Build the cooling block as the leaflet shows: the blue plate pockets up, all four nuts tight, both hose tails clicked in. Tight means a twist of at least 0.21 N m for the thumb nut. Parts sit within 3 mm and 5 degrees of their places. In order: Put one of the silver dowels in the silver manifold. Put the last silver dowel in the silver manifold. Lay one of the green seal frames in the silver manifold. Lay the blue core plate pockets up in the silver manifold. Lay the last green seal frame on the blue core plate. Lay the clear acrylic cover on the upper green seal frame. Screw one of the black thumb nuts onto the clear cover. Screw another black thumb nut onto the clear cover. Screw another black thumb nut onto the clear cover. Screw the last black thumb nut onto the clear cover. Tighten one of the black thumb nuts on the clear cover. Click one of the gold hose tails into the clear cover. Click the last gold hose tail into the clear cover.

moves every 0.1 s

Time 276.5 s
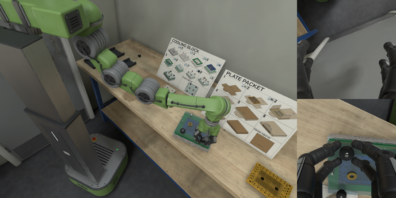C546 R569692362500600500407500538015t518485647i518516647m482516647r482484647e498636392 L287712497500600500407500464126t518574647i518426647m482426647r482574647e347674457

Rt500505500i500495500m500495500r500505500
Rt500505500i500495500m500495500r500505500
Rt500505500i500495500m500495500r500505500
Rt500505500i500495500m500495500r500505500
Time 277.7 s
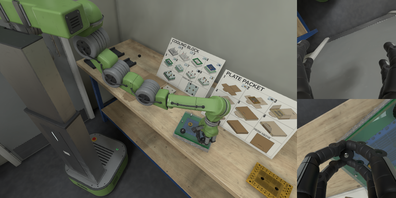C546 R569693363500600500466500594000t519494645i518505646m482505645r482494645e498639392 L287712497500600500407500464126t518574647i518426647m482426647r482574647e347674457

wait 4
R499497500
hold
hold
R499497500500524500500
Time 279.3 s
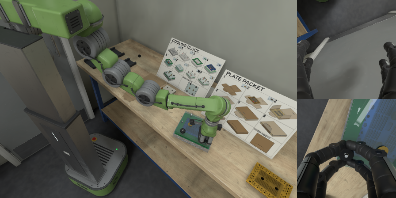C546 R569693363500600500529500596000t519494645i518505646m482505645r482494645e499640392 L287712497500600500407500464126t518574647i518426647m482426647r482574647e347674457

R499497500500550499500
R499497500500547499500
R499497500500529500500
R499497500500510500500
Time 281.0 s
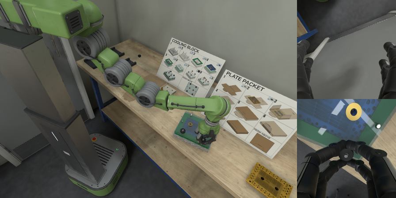C546 R569693362500600500600500496000t519494646i518505646m482505645r482494645e499642392 L287712497500600500407500464126t518574647i518426647m482426647r482574647e347674457

hold
R499497500500522500500
R499497500500543500500
R498497501500550500500t499515492
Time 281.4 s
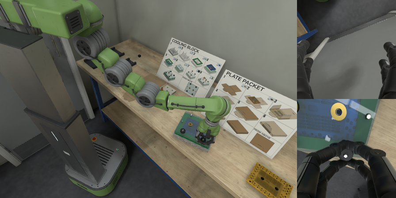C546 R570693362500600500590500457000t519496645i518501644m482503644r482497644e499642391 L287712497500600500407500464126t518574647i518426647m482426647r482574647e347674457

R498497501500547500500t499511495i500485492m500482491r500517491
R498497501500529500500t499515493i500484491m500481490r500515492
R499497501500510500500t499516492i500484490m500479488r500515491
Rt499518491i500483490m500477488r500516491
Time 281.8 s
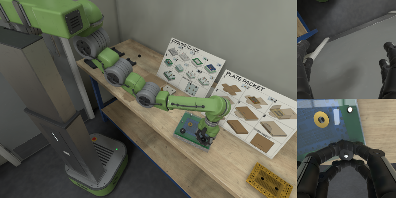C546 R569693362500600500570500428000t519493647i518500643m482506646r482500643e499642391 L287712497500600500407500464126t518574647i518426647m482426647r482574647e347674457

Rm500477487r500516490
R499497501500503500500
R499497501500516500500
R499497501500528500500
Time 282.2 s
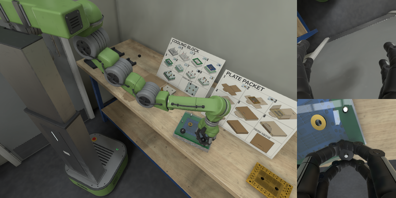C546 R569693362500600500558500418000t519493647i518500643m482507646r482500643e499642391 L287712497500600500407500464126t518574647i518426647m482426647r482574647e347674457

R499497501500521500500i500483490
hold
Rm500476487
Rt499519490
hold
Rt499517491i500485491m500478488r500515491
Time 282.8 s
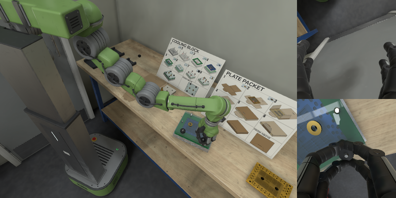C546 R569693362500600500547500412000t519493647i518500644m482507646r482500643e499642391 L287712497500600500407500464126t518574647i518426647m482426647r482574647e347674457

R499496501t499508494i500495496m500488493r500504496
R499496501500492500500t499495499i500510502m500504499r500489502
R499496501500470500500t499489500i500517503m500511501r500482503
R499495501500452499500t499487501i500520504m500514502r500481504
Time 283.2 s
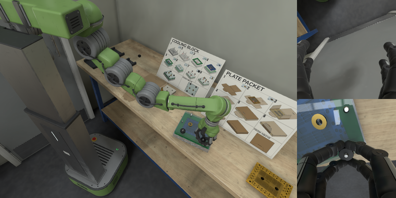C546 R570692362500600500571500430006t518487646i518509645m482511646r482491645e499642391 L287712497500600500407500464126t518574647i518426647m482426647r482574647e347674457

R499497501500445499500t500489501i500519503m500513502r500482503
R498500501499444500500t500496500i500509501m500506500r500488501
R499501500499445501500t501500500i500501500m500501500r500498500
R499501499500445501500t500502500i500497500r500502500
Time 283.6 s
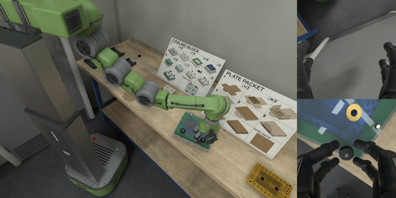C546 R569692363500600499600500507024t519481647i518521647m482519646r482478647e499641392 L287712497500600500407500464126t518574647i518426647m482426647r482574647e347674457

R499500499500444500500m500498500r500504500
R498500500500445500500m500499500r500503500
R498499501500445500500
R499499501500445500500
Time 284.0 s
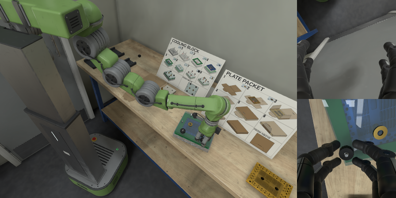C546 R569692363500600500561500579020t518482647i518518647m482518647r482482647e498641392 L287712497500600500407500464126t518574647i518426647m482426647r482574647e347674457

R499499500500445500500
R499499500500444500500
R499499500500444500500
R499499500500454500500
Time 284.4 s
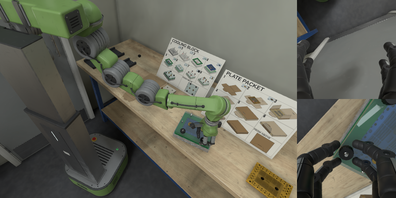C546 R569692363500600500482500598020t518482647i518518647m482518647r482482647e498639392 L287712497500600500407500464126t518574647i518426647m482426647r482574647e347674457

R499499500500476500500
R499499500500493500500
hold
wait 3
R499500500
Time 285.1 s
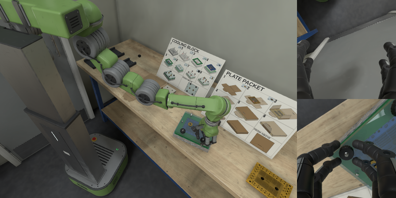C546 R569692362500600501469499595020t518482647i518518647m482518647r482482647e499638391 L287712497500600500407500464126t518574647i518426647m482426647r482574647e347674457

R499501500
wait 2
Rt500502500i500498500m500499500r500502500
Rt500505500i500495500m500495500r500505500
Ri500495500
